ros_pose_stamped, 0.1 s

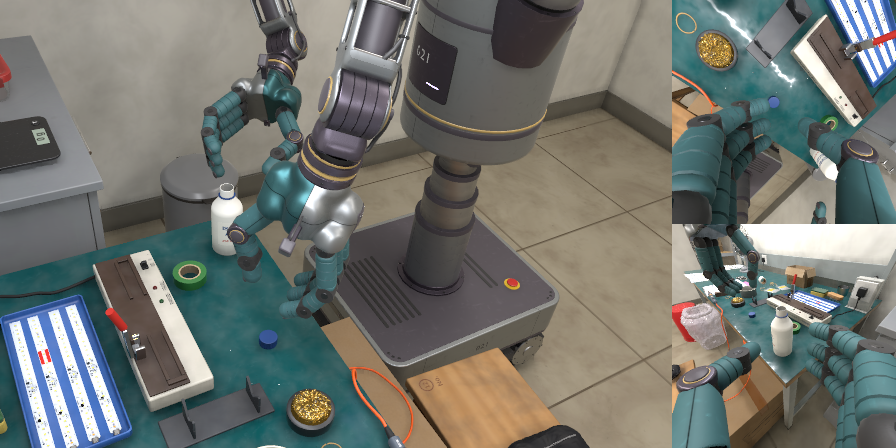R 641 43 129, 62 72 -29, 76 -66 -1, 81, tips 0 -56 231, 37 54 234, 0 54 234, -37 53 235. L 741 400 149, 20 -16 -97, 67 -69 26, 47, tips 0 39 232, 37 -36 235, 0 -36 235, -37 -36 235. Camera 1103 1085 907, -43 -64 -63, -87 49 9
right_pose: {position: {x: 0.6407, y: 0.0428, z: 0.1291}, orientation: {x: -0.733, y: -0.331, z: -0.539, w: 0.251}}
right_gripper: {position: 0.0812}
right_thumb: {thumb_x: 0.0000, thumb_y: -0.0560, thumb_z: 0.2314}
right_index: {index_x: 0.0368, index_y: 0.0535, index_z: 0.2344}
right_middle: {middle_x: 0.0000, middle_y: 0.0535, middle_z: 0.2344}
right_ring: {ring_x: -0.0368, ring_y: 0.0533, ring_z: 0.2347}
left_pose: {position: {x: 0.7406, y: 0.4001, z: 0.1491}, orientation: {x: 0.918, y: 0.375, z: 0.063, w: 0.114}}
left_gripper: {position: 0.0473}
left_thumb: {thumb_x: 0.0000, thumb_y: 0.0394, thumb_z: 0.2321}
left_index: {index_x: 0.0368, index_y: -0.0362, index_z: 0.2347}
left_middle: {middle_x: 0.0000, middle_y: -0.0362, middle_z: 0.2347}
left_ring: {ring_x: -0.0368, ring_y: -0.0362, ring_z: 0.2347}

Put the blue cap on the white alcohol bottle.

right_pose: {position: {x: 0.6509, y: 0.0611, z: 0.1099}, orientation: {x: -0.739, y: -0.338, z: -0.528, w: 0.248}}
right_gripper: {position: 0.0811}
right_thumb: {thumb_x: 0.0000, thumb_y: -0.0560, thumb_z: 0.2315}
right_index: {index_x: 0.0369, index_y: 0.0534, index_z: 0.2342}
right_middle: {middle_x: 0.0000, middle_y: 0.0535, middle_z: 0.2342}
right_ring: {ring_x: -0.0369, ring_y: 0.0535, ring_z: 0.2342}
left_pose: {position: {x: 0.7503, y: 0.3945, z: 0.1187}, orientation: {x: 0.910, y: 0.411, z: 0.019, w: 0.052}}
left_gripper: {position: 0.0478}
left_thumb: {thumb_x: 0.0000, thumb_y: 0.0396, thumb_z: 0.2325}
left_index: {index_x: 0.0369, index_y: -0.0368, index_z: 0.2348}
left_middle: {middle_x: 0.0000, middle_y: -0.0368, middle_z: 0.2348}
left_ring: {ring_x: -0.0369, ring_y: -0.0368, ring_z: 0.2348}
